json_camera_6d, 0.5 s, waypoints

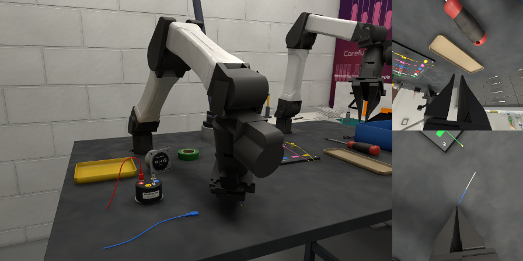R 94 114 578, 14 81 58, 95 5 -31, 2. L 492 -36 785, -32 92 -20, 76 13 -63, 13. Camera 252, 0 -98 -22
{"right": {"position": [0.094, 0.114, 0.578], "rotation": [0.278, -0.590, 0.758, 0.950, 0.053, -0.307], "gripper": 0.002}, "left": {"position": [0.492, -0.036, 0.785], "rotation": [0.558, 0.361, 0.747, 0.763, 0.129, -0.633], "gripper": 0.013}}

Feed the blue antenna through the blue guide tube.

{"right": {"position": [0.096, 0.114, 0.579], "rotation": [0.279, -0.600, 0.749, 0.948, 0.046, -0.316], "gripper": 0.014}, "left": {"position": [0.492, -0.036, 0.785], "rotation": [0.557, 0.360, 0.748, 0.765, 0.128, -0.632], "gripper": 0.013}}
